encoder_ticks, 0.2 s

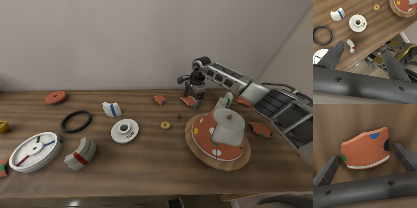R joints 65 39 -62 69 -112 93 -72, 544 -290 18, 1 0 -100, 99 13 1, 110. L joints 103 66 -32 122 -49 109 22, 256 221 406, 31 -44 -85, -82 -57 0, 79. Torso joints 415. Base. Head -10 44. Camera 121 -14 432, 71 -13 -69, -17 -98 0
2788,2490,1343,2838,769,3111,1226,110,3223,2799,1681,3432,1495,3293,2301,79,415,0,0,2048,1934,2549

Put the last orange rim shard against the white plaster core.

2784,2491,1343,2839,768,3106,1226,110,3223,2799,1681,3432,1496,3293,2301,79,416,0,0,2048,1934,2548
